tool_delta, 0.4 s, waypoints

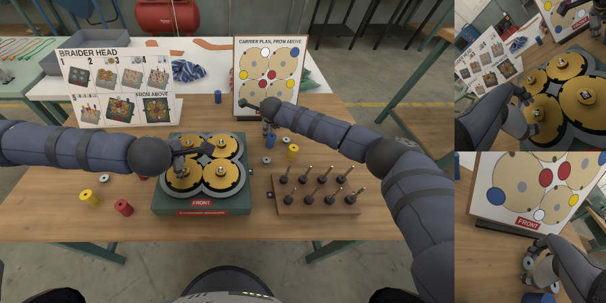R 167 557 550, 0 100 0, 46 0 89, 31, tips 15 21 125, 24 67 126, 6 67 126, -10 40 66, -21 39 60. L -136 458 304, 2 100 1, 19 0 -98, 43, tips 15 -17 124, 23 -76 126, 6 -75 125, -10 -42 58, -22 -41 53. Base. Head 0 52. Camera 572, 0 78 62, 100 0 0

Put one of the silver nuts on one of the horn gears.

R499500504500500500477t500507500i500490499m500491500r500500500l500500500 L441453485500500500508t500504500i501496500m500495500r500501505l501502506 B500500500
